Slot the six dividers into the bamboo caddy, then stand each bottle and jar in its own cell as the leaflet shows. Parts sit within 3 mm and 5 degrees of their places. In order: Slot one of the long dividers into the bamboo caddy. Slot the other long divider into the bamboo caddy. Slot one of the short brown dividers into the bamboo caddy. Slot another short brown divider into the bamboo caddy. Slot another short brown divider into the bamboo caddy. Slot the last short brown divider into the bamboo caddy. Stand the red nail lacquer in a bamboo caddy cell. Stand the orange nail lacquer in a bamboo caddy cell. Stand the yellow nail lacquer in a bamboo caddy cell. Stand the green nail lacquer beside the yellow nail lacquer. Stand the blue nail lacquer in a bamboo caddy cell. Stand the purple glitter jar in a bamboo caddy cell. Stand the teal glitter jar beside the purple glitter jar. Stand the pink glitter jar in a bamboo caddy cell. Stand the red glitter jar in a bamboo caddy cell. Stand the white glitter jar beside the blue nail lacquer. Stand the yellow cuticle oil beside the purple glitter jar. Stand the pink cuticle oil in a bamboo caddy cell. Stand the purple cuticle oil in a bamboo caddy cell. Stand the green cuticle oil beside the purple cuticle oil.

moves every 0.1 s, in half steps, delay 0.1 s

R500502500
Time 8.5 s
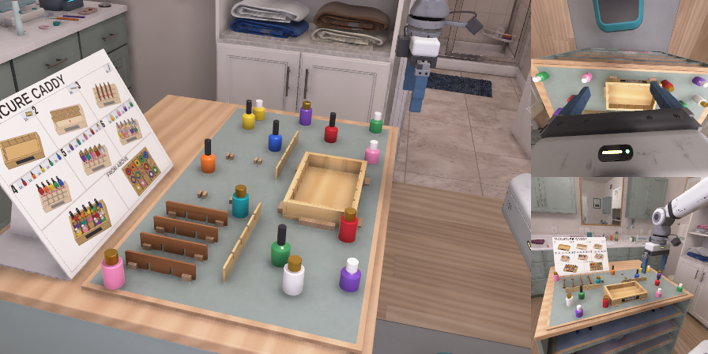C530 R579597495501600500487500401110e663504478

B503500506
B511500520
B520501542
R495504497 B527501561
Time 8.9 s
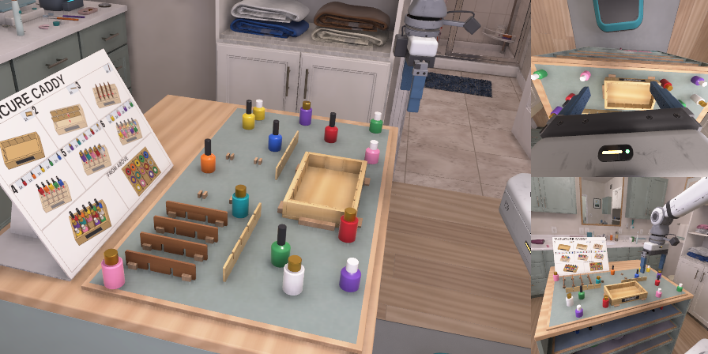C530 R576596494501600500489500401110e661504478

B531501572
B530502576
B525502569
B514502553
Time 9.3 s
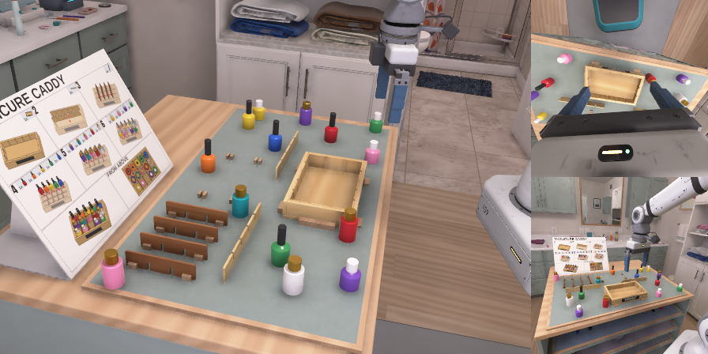C530 R562597479501600500502500400110e650504476

B507503527
B506506496
R499504502 B511506472
B517505448
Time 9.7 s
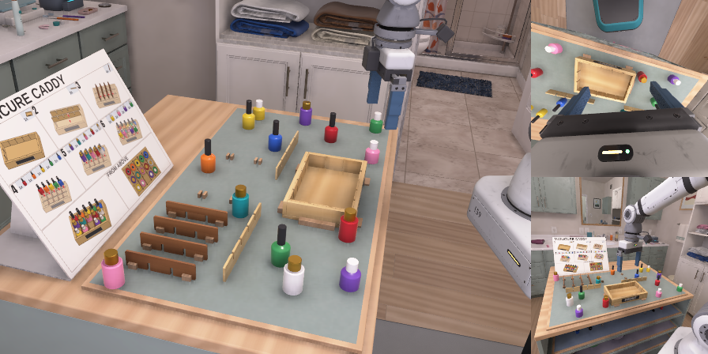C530 R559596474501600500508500400110e645504476

B522504422
R499502502 B525503404
B526502392
R499502504 B525501389
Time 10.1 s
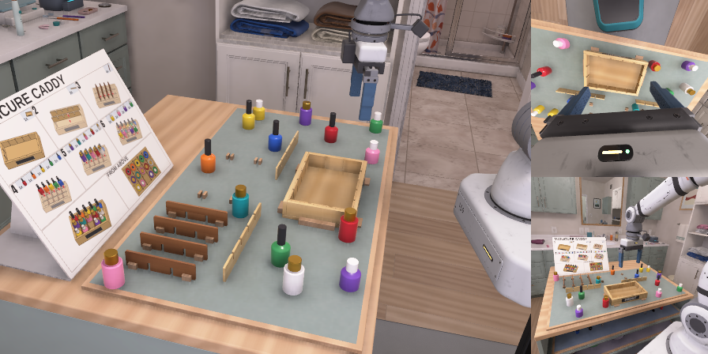C530 R550597486501600500497500400110e637504477

R501502503500502500500 B521501394
B517499410
R501502498500500500500 B512498435
hold
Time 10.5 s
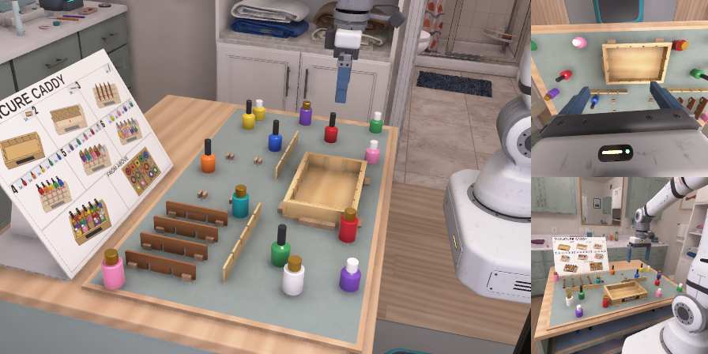C530 R545597505501600500478500402110e629504481

hold
R501502498
R499502497
hold
